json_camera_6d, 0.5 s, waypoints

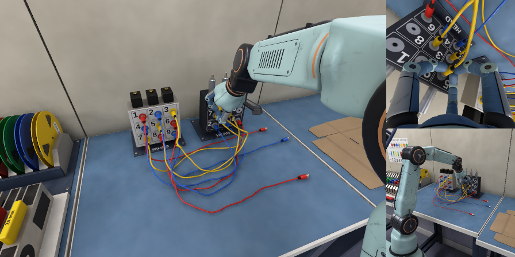R 86 -61 648, -19 32 93, -87 39 -31, 9, tips 0 -15 134, 10 8 131, -4 9 131. Base. Head -18 38. Camera 488, 0 -79 -62
{"arm": {"position": [0.086, -0.061, 0.648], "rotation": [0.465, 0.862, -0.201, -0.865, 0.395, -0.309], "gripper": 0.009, "thumb": [0.000, -0.015, 0.134], "index": [0.010, 0.008, 0.131], "middle": [-0.004, 0.009, 0.131]}, "base": [0.000, 0.000, 0.000], "head": [-0.314, 0.664]}

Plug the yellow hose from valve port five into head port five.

{"arm": {"position": [0.083, -0.070, 0.643], "rotation": [0.385, 0.916, -0.108, -0.897, 0.345, -0.275], "gripper": 0.000, "thumb": [0.000, -0.005, 0.127], "index": [0.002, 0.001, 0.125], "middle": [-0.001, 0.000, 0.126]}, "base": [0.000, 0.000, 0.000], "head": [-0.313, 0.664]}
